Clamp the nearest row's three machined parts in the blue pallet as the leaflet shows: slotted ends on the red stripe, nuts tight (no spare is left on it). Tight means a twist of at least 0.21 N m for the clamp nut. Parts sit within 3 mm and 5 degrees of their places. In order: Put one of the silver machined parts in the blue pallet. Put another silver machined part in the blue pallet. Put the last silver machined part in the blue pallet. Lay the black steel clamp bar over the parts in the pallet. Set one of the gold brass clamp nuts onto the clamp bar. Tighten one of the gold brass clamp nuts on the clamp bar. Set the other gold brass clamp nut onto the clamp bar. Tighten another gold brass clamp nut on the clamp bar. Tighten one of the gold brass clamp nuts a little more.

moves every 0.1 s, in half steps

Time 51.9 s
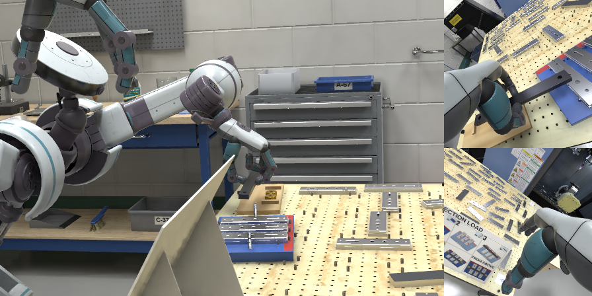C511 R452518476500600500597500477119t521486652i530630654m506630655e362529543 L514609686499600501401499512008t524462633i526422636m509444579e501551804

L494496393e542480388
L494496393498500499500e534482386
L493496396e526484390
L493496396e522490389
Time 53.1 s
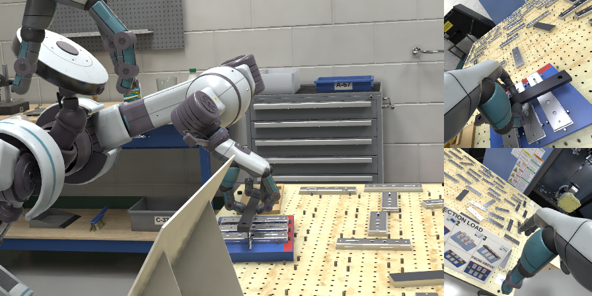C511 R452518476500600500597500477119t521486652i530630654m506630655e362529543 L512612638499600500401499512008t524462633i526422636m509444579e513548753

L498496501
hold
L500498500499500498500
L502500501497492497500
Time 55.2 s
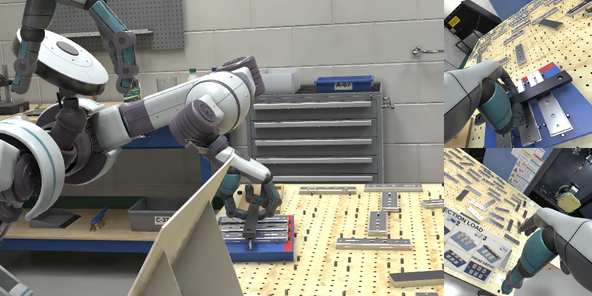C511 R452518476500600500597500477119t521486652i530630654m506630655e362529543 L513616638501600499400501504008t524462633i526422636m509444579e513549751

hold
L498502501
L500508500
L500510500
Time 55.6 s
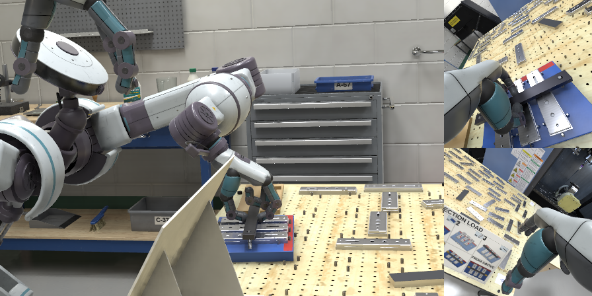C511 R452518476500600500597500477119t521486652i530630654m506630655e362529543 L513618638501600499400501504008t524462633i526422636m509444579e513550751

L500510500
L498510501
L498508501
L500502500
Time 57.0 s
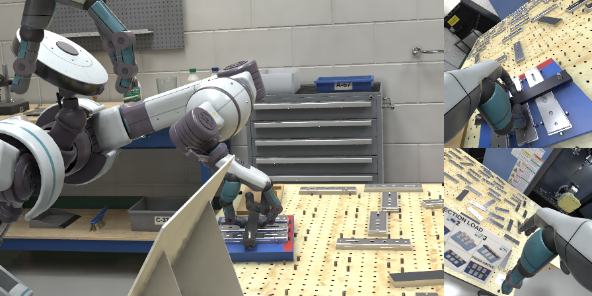C511 R451518476500600500597500477119t521486652i530630654m506630655e362529543 L512620638501600499400501504012t524464633i526420636m509444579e514552750

Lt501509501i499491499m500501506
Lt501507500m500500507
Li499497500m500500507
Lt500500499m500500507
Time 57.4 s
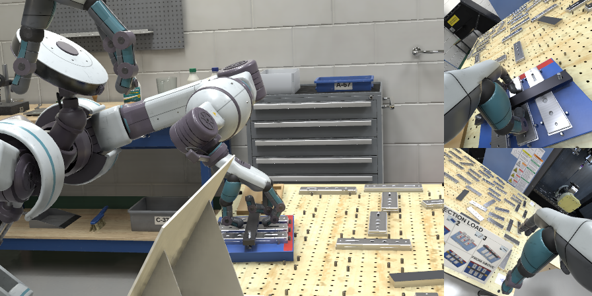C511 R451518476500600500597500477119t521486652i530630654m506630655e362529543 L512620638501600499400501504023t525472634i525412635m509444586e514552750

Lt500499499m500501506
Li500501500m500501505
L500498500t500499500
hold
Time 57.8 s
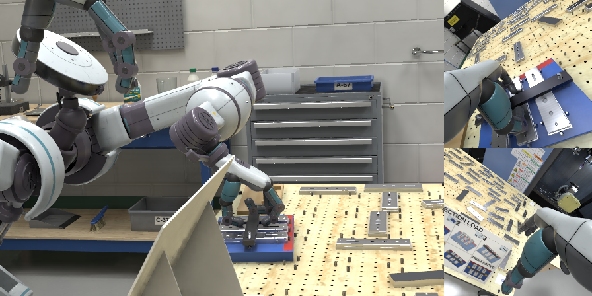C511 R451518476500600500597500477119t521486652i530630654m506630655e362529543 L512620638501600499400501504021t524471633i525413635m509446592e514552750

L500498500m500500501
L500486500
L500462500e493476506
L500442500e489464505
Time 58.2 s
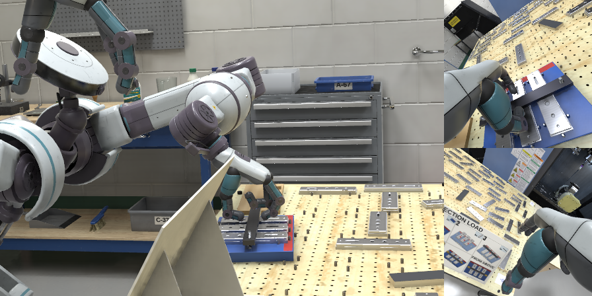C511 R452518476500600500597500477119t521486652i530630654m506630655e362529543 L513615638501600499400501504021t524470633i525413635m509446593e513549751

L498430501e487460504
L498442501
L500472500
hold
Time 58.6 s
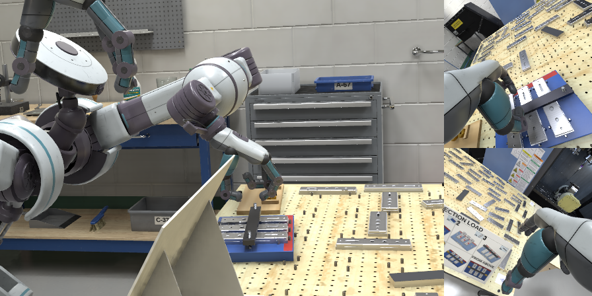C511 R451518476500600500597500477119t521486652i530630654m506630655e362529543 L512605638501600499400501504021t524470633i525413635m509446593e511543752

hold
hold
Lt500501501i500499502m500500501
Lt500507510i500490512m499499514
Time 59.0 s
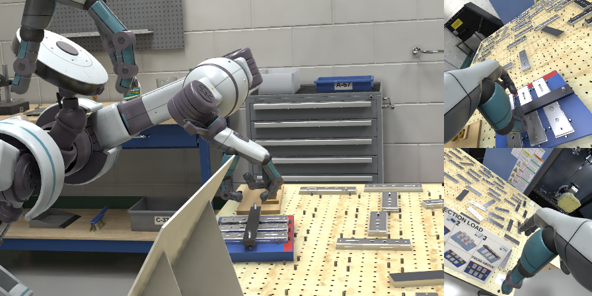C511 R451518476500600500597500477119t521486652i530630654m506630655e362529543 L512605638501600499400501504021t524471634i525412637m509446594e511543752

Lt500521519i503474519m498488538
Lt501535518i503464515m499453556
Lt499534509i506470505m501428545
Lt497522500i507485499m502446523
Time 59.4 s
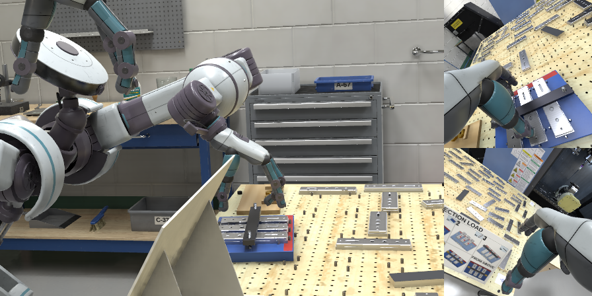C511 R452518476500600500597500477119t521486652i530630654m506630655e362529543 L512605638501600499400501504105t524507654i529374654m508391654e511543752

Lt497510498i506494499m502469502
Lm501487500
Li501499500m500491500
Lm500495500
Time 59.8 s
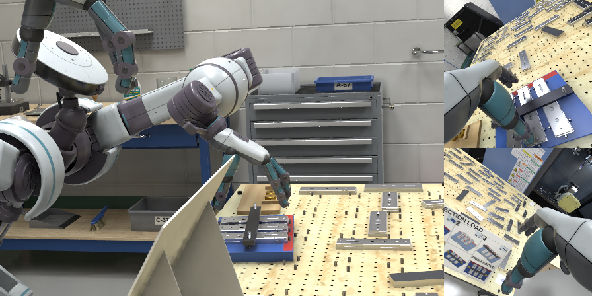C511 R451518476500600500597500477119t521486652i530630654m506630655e362529543 L512605638501600499400501504119t522514652i534370654m509370655e511543752

Li500504501m500500499
L504500522t500496501i500507501m500504500
L511500551t500493501i500509500m500508500
L518500584500502500500t500490501i500510500m500510500e498508592
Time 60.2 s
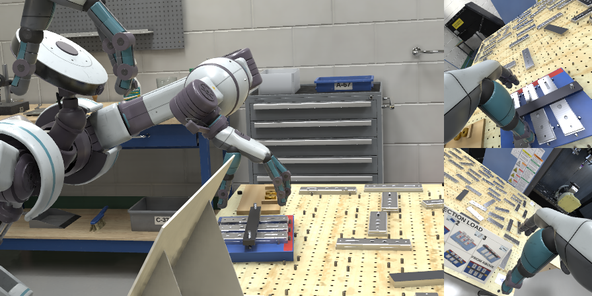C511 R451518476500600500597500477119t521486652i530630654m506630655e362529543 L514605645501600499400502504110t522508653i534379655m509376654e511544757

L521500608501504502500t499490500i500510500m500511500e491510619
L523498621501504502500t499490500i500510500m500511500e482512632
L523500622501504502500t500489500i500510500m500511500e473514635
L524500620t500489500i500511500m500511500e465518631
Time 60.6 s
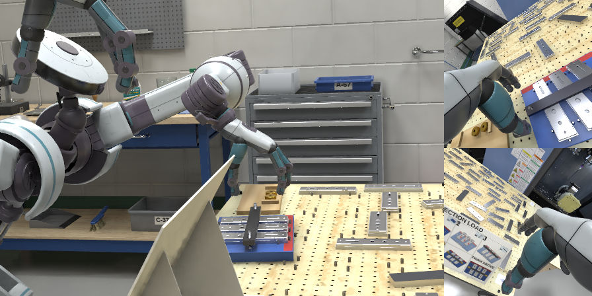C511 R452518476500600500597500477119t521486652i530630654m506630655e362529543 L519605671501600499400501508084t521495653i534392655m509390654e508547785

L524500620502504501500t500488500i500511500m500511500e459526631
L524500620502504501500t500489500i500511500m500511500e451530627
L523500622501504502500t500489500i500511500m500511500e439530628
L523500622t500490500i500505500m500510500e432532624
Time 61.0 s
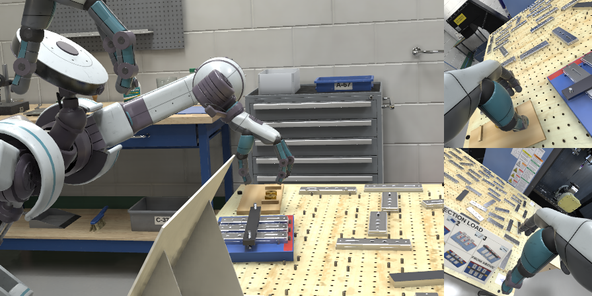C511 R452518476500600500597500477119t521486652i530630654m506630655e362529543 L524605697500600499401500511057t521482653i534406655m509403654e497553813

L523500621501504502500t500492500i500505500m500505500e427536613
L522512606t500498500m500504500e432542597
L517530589502502499500t500498500i500502500e441540576
L512540557t500498500i500502500m500503500
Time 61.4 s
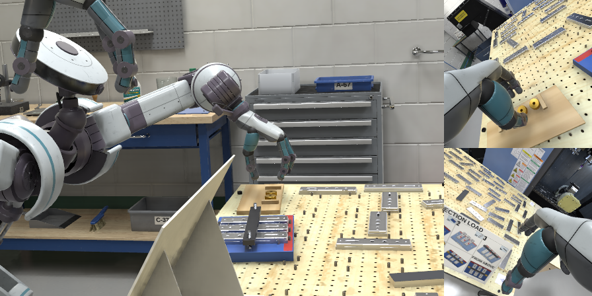C511 R451518476500600500597500477119t521486652i530630654m506630655e362529543 L528609719500600499401500513048t521477653i534409655m509409654e482562835

L506542527t500501500i499500500m501500500
L502530508t500499500i500499500m500499500
L500514500i500499500m500499500
hold
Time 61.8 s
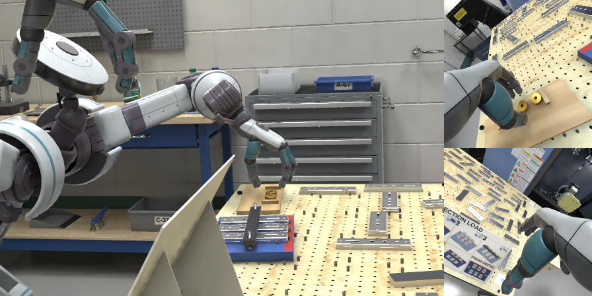C511 R452518476500600500597500477119t521486652i530630654m506630655e362529543 L528615720500600500401500513047t521476653i533408655m509408654e479565838

hold
L500516500501500502500i500501500
L498534501t500498500m500501500
L499536502t501491499i500504499m500504499
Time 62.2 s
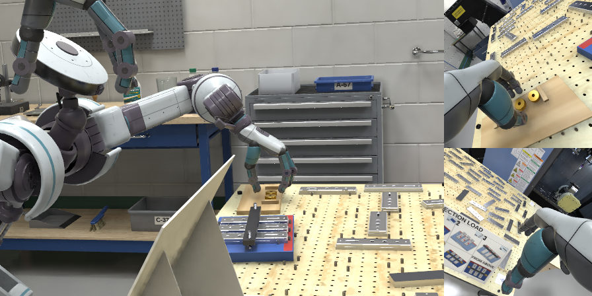C511 R451518476500600500597500477119t521486652i530630654m506630655e362529543 L528619721499600500401499513045t521475653i533409655m509409654e480567838

L499526502t500499500i500501500m500501500
L500514500t500493499i500504500m500504500
Lt499503500i500500501m500500501
hold
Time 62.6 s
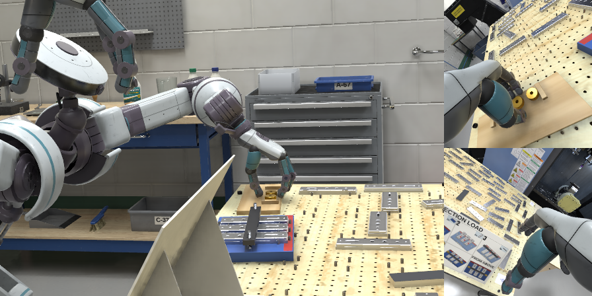C511 R451518476500600500597500477119t521486652i530630654m506630655e362529543 L528621721499600500401499513039t521471653i533412655m509412655e480568838

Li500499500
Lt500500501i500502500m500502500
Lt500495501i500506500m500506500
Lt500491500i500509500m500509500
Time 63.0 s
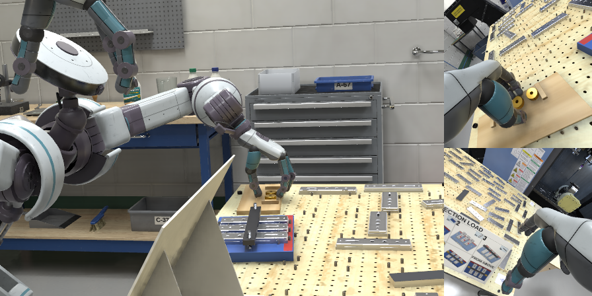C511 R451518476500600500597500477119t521486652i530630654m506630655e362529543 L528621721499600500401499513036t521472654i533415655m509415655e480568838

Lt500488500i500511500m500511500
Lt500487500i500506500m500506500
Lt500495500i500506500m500506500
Lt501495498i500503499m500503498
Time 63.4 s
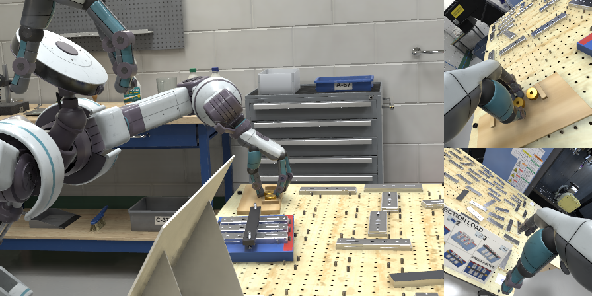C511 R451518476500600500597500477119t521486652i530630654m506630655e362529543 L528621721499600500401499513022t521465655i534423655m509422656e480568838

Lt502487495i499507497m500507496
Lt502478492i498510496m499510495
Lt503476492m499510496
Lt502476493i499510497
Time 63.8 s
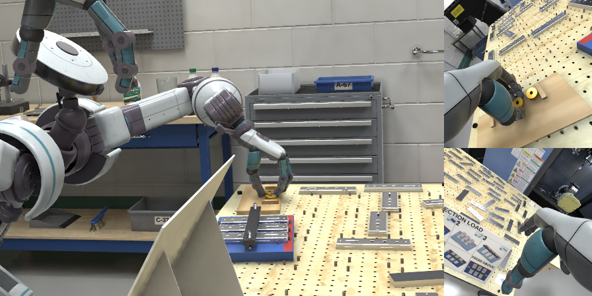C511 R451518476500600500597500477119t521486652i530630654m506630655e362529543 L528621721499600500401499513020t521463653i533424654m508423654e480568838

Lt502477493m500510496
hold
Li498511497m500511496
hold
hold
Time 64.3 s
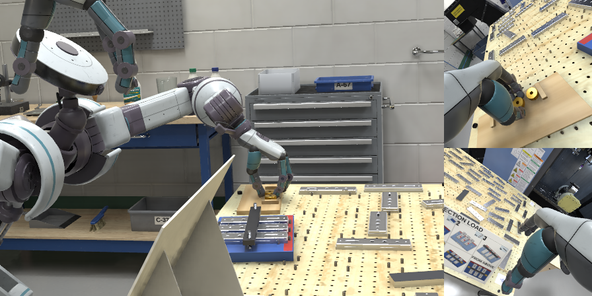C511 R451518476500600500597500477119t521486652i530630654m506630655e362529543 L528621721499600500401499513019t521463653i534424654m509423654e480568838

L500498500
L500484500e498484499
L500466500
L498440494
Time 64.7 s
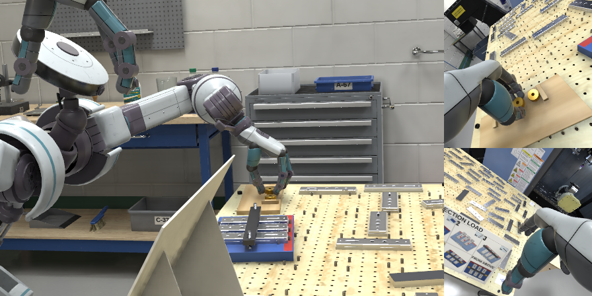C511 R452518476500600500597500477119t521486652i530630654m506630655e362529543 L528618721499600500401499513020t521463653i534424655m509423654e479566838

L495424483500498500500
R500500500 L490432451500488500500e541452447
L483456420500480500500e564442413
L479478398502476499500e579444383
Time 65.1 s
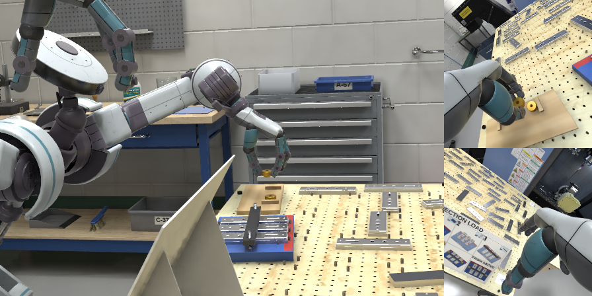C511 R451517477500600500597500477119t521486652i530630654m506630655e362528543 L526604711499600499400499505020t521463653i534424655m509423654e487557828

L474494391502474501500e579448369
L474500389502474499500e572454362
L474500391500474500500e561460359
L473500393500474500500e552470356
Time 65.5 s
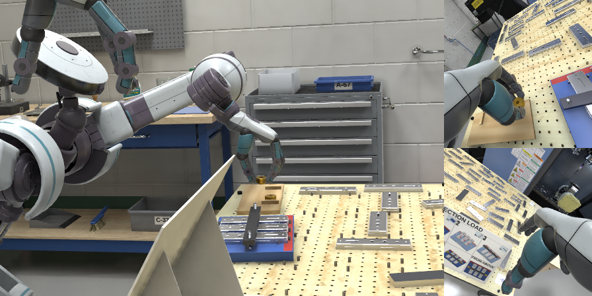C511 R452518476500600500597500477119t521486652i530630654m506630655e362529543 L520604687499600500401499485020t521463653i534424655m509423654e502547799

L476498395502476499500e540470357
L479502406502480499500e528478375
L482504424500482500500e519488401
L487514450500488500500e512494432
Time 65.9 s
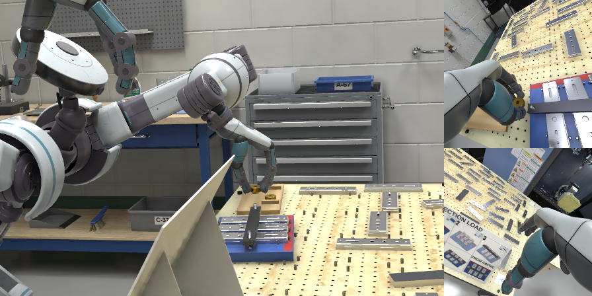C511 R452518476500600500597500477119t521486652i530630654m506630655e362529543 L516604667499600500405499469020t521463653i534424655m509423654e509543772

L492522473500494500500e501486460
L497516490e499490488
Le498494499
hold
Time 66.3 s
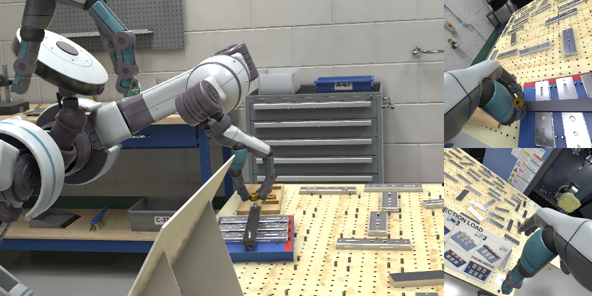C511 R452518476500600500597500477119t521486652i530630654m506630655e362529543 L515607664499600501406499466020t521463653i534424655m509423654e509541766

hold
L502504499
L502508501
L505508503
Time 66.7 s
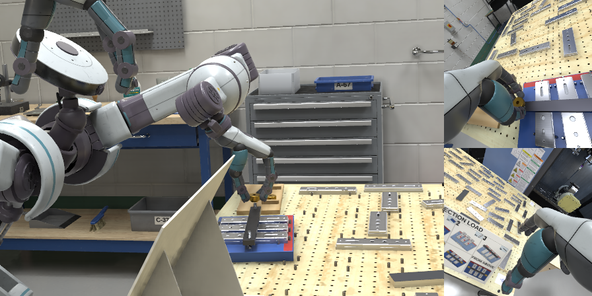C511 R451518476500600500597500477119t521486652i530630654m506630655e362529543 L515608664499600501406499466020t521463653i534424655m509423654e509541767

L505506503
L501504502
L497502503
L494500502
